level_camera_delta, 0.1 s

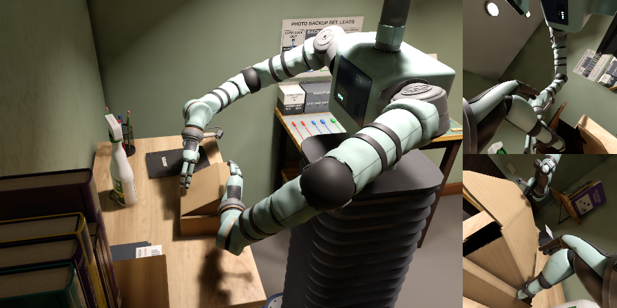R -119 683 920, -15 96 -24, -8 -25 -96, 78, tips 13 -6 105, 18 84 106, 4 86 105. L 5 629 830, -18 49 85, -11 85 -51, 81, tips 13 10 103, 18 -88 104, 3 -89 106. Base. Camera 773, 1 54 84, 100 -1 0

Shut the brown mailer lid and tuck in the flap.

R497505497507508499501t500499500i500501500m500500500 L496474498509502499500t500500500i500499500m500499500
